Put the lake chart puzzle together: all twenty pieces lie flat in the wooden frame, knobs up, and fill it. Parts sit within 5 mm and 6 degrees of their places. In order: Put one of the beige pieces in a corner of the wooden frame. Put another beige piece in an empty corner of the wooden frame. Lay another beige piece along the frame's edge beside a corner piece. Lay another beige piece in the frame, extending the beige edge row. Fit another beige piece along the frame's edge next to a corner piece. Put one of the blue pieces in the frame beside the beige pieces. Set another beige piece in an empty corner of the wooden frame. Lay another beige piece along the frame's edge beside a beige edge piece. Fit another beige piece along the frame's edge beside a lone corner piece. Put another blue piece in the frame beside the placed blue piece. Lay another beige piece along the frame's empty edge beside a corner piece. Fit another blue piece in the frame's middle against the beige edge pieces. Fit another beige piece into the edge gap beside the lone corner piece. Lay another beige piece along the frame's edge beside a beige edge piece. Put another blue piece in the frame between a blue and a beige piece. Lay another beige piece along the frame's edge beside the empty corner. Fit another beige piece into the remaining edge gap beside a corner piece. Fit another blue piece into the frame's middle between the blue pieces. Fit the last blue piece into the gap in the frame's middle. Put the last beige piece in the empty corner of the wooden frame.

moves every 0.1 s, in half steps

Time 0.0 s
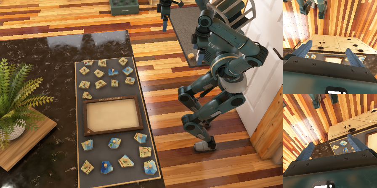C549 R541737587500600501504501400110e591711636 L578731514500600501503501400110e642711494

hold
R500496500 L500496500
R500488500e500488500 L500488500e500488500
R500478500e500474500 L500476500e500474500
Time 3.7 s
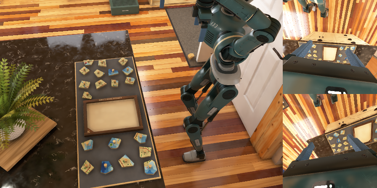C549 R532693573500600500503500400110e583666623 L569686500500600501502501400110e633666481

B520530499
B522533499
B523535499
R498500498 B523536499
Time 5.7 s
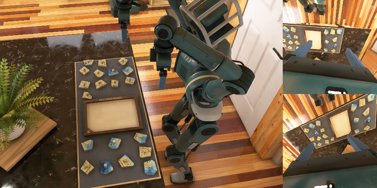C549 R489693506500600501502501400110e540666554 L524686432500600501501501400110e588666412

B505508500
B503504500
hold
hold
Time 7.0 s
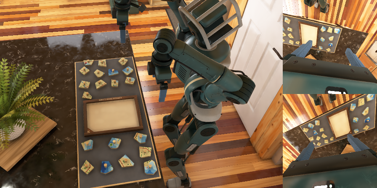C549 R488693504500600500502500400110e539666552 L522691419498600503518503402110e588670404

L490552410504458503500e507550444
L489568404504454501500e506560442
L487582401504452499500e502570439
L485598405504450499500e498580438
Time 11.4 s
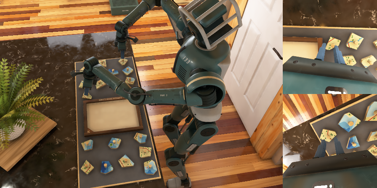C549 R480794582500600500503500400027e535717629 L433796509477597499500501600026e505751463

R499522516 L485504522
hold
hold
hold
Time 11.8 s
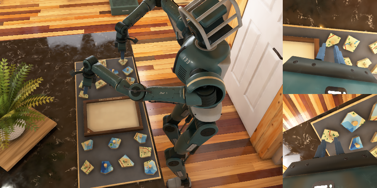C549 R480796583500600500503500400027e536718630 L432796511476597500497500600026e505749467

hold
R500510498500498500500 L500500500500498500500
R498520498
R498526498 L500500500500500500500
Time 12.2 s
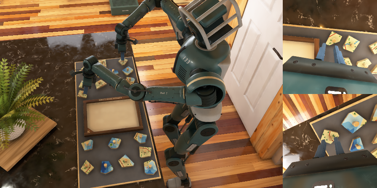C549 R480799583500600500504500400027e535719629 L432797511476597499496500600026e505749467

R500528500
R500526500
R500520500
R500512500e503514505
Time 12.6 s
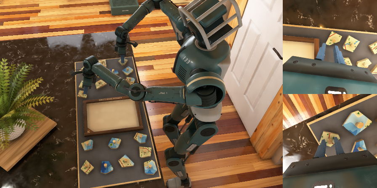C549 R480804583500600500504500400027e533721629 L432797511476597499496500600026e505749467

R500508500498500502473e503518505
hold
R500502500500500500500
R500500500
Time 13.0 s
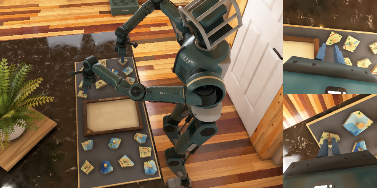C549 R480804583500600499504499400013e534723629 L432797511476597499496500600026e505749467

R500496500 L503500496
R500474500 L513500478
R501450496 L526498454
R503446484500506500500 L541496427500500498500
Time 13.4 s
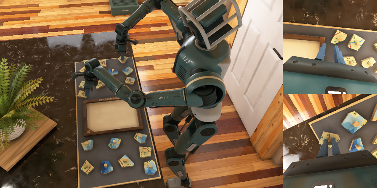C549 R480797583499600499504499400013e535721630 L435796504476597499496500600026e505753459

R504456468500512500500 L553496411
R508472440500518500500 L560496398501500496500
R511484415500524498500 L563494390
R516494393500528498500e443480448 L564492385
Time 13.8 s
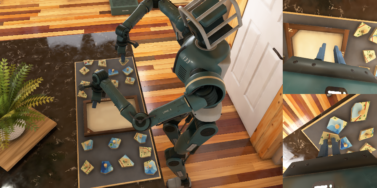C549 R482792568500600500488500401013e530718626 L448795482477597500496499600026e510762434

R519498379500530500500e436478434 L566494385499500496500e548510383
R518500373500532500500e434482425 L566496385e556498387
R518500373500534500500e435490417 L566498387501500496500
R518500373500534500500e441492410 L566502389501500496500
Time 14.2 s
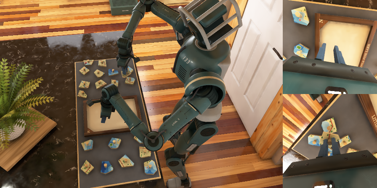C549 R487792541500600500465500406013e516714610 L463794457478598500497499600026e523763409

R520498373500532502500e447490401 L564502387501500496500
R520500373498532502500e454492395 L564502387501500496500
R517500375498532500500 L566502387501500496500
R516500383498532500500 L566504387
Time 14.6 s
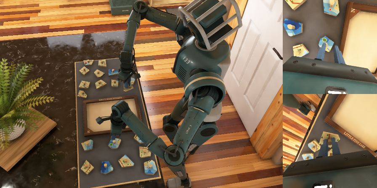C549 R491792513500600500444500417013e506713587 L477794433480598500497499600026e542760390

R515500397500530500500 L564504388501500496500
R512506421500524502500 L560504398
R507514444498518502500 L553504411
R504526472498510500500 L541504431498500498500
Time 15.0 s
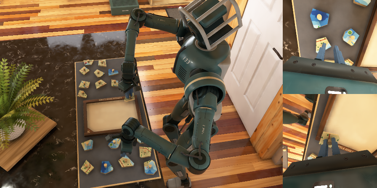C549 R494794498500600499431500428013e503715570 L489795412482598500497499600026e564746377

R500534490500504500500 L526502452
R498526498 L513502476
hold
hold
L500500500
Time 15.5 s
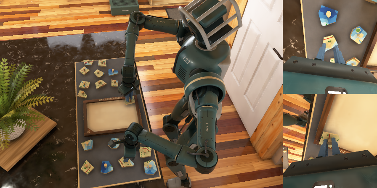C549 R494798497500600500430500428013e502717568 L492796407482598500497499600026e569740375

R500500500
R500504498
R500506498498500502500
R500512498
R500516500500500500500
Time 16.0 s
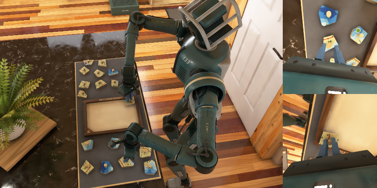C549 R494800497499600498430498428013e502718568 L492796407482598500497499600026e569740375

R504514503
R505508505
R505506505
R502506502500500500514
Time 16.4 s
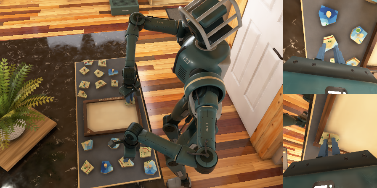C549 R494802497499600499430499428013e502719568 L492796407482598500497499600026e569740375

hold
hold
hold
R500496500
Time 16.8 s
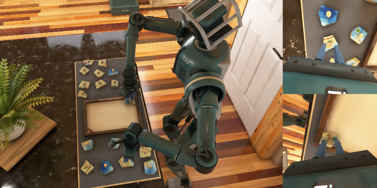C549 R494803497500600499430499428027e502720568 L492796407482598500497499600026e569740375

R500480500 L500500500500500498500
R498464502500502500500e505472505 L500500500501500494500
R482460509498518502500 L500500500502500492500
R461468519497536504500 L502500498500500490500
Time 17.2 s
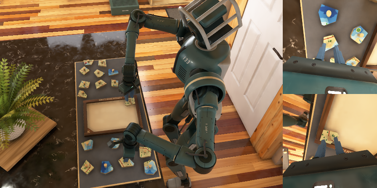C549 R493796498499600498426498432027e503715569 L492796407486599501497499600026e568742376

R435480530495556505500 L500500498500500488500
R414488542493572507500 L500500500500500488500
R396496550491580506500 L500502500500500488500
R387498554489582506500 L500500502500500488500
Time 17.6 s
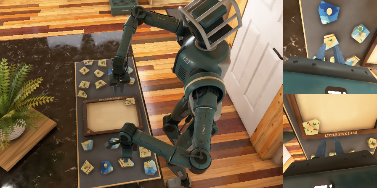C549 R475793506493600495403492476027e503714576 L492796407495600501497499600026e564746377

R384500558487582503500 L500500500500500492500
R382502558487582503500 L502500500499500494500
R384504558485582503500
R384504556483580505500
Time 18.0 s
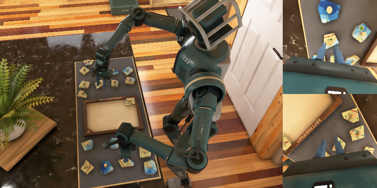C549 R450794518487599491408492538027e503719580 L492796407500600501496499600026e561748378

R392504551483578503500
R405504544484572501500
R428504532487556502500
R451504521491538502500
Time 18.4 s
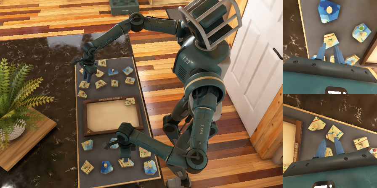C549 R429795528481597487440499580027e502726576 L492796407500600501496499600026e561748378

R474502509493520503500
R491500502498506502500
hold
hold
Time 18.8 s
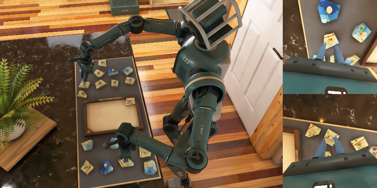C549 R426795530480597486447501585027e501728574 L492796407500600501496499600026e561748378

R501514496
R499526496
R498534498
R500530500
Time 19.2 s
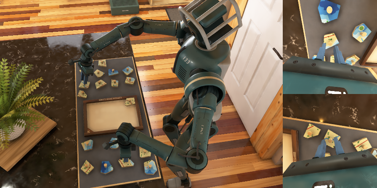C549 R426799529479597487447501585027e501730573 L492796407500600501496499600026e561748378

R502526500
R500520498
R498512498
R500508500500500500473
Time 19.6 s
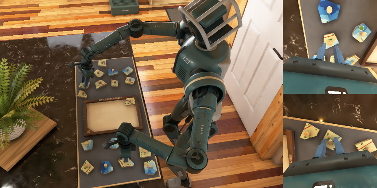C549 R426804529480597486447501585027e501733572 L492796407500600501496499600026e561748378

hold
hold
hold
R500496500
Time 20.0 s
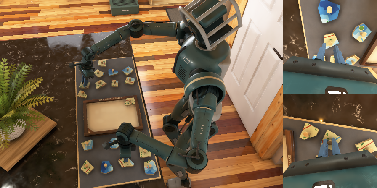C549 R426804529480597486447501585013e501733573 L492796407500600501496499600026e561748378

R500474500
R500450498500498500500e501464504
R505444487500496500500
R512454470500492500500
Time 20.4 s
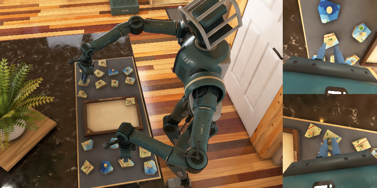C549 R426796528479597486446500584013e501727573 L492796407500600501496499600026e561747378

R522472443500484500500
R529486418500480500500
R539496398500476500500
R544498386500474500500
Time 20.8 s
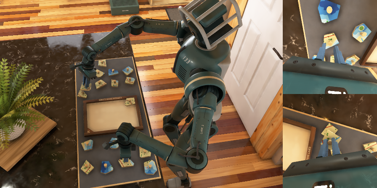C549 R433792512482597484434500575013e501725567 L492796407500600501496499600026e561747378

R543498390500474500500
R538502404500476500500
R527508428500482500500
R519514449498486500500
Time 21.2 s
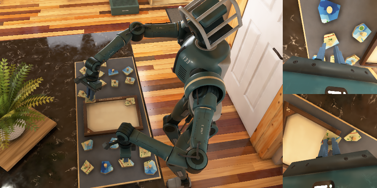C549 R441793491485597481422500563013e502726555 L492796407500600501496499600026e561747378

R510526471498492500500
R505534487500496500500
R502526498
R500508500
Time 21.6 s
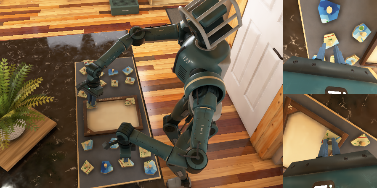C549 R443798487486597480420500560013e502730551 L492796407500600501496499600026e561747378

hold
hold
R500504500
R500510500
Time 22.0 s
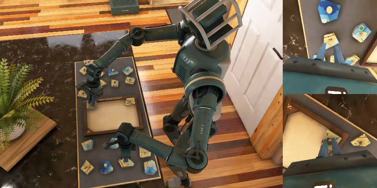C549 R443798487486597480420501560013e502730551 L492796407500600501496499600026e561747378

R500514500
R498516500
R496512501
R495510503
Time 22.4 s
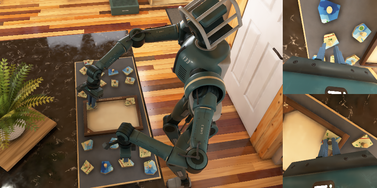C549 R442801487486597480420500560013e502732550 L492796407500600501496499600026e561747378

R495506503
R498504502500500500514
hold
hold
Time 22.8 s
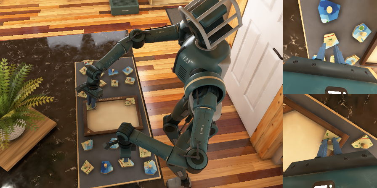C549 R442802488486597480420501560023e503733550 L492796407500600501496499600026e561747378

R500502500
R500498500
R500480500
R501460504
